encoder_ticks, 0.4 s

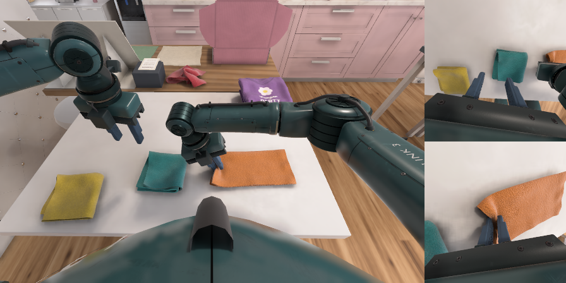R joints 76 2 -96 81 72 -104 78, 421 -15 817, 2 -39 -92, 4 -92 39, 11. L joints 88 53 -81 118 88 -95 55, 410 202 961, 8 0 -100, -17 -98 -1, 46. Torso joints 363. Base. Head 0 49. Camera 107 0 1288, 66 0 -75, 0 -100 0
2909,2076,952,2973,2867,866,2938,11,3046,2649,1122,3394,3049,969,2675,46,363,0,0,2048,2047,2603

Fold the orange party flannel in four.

2962,2155,963,3069,2927,921,2947,5,3044,2649,1121,3394,3047,970,2675,46,364,0,0,2048,2047,2603
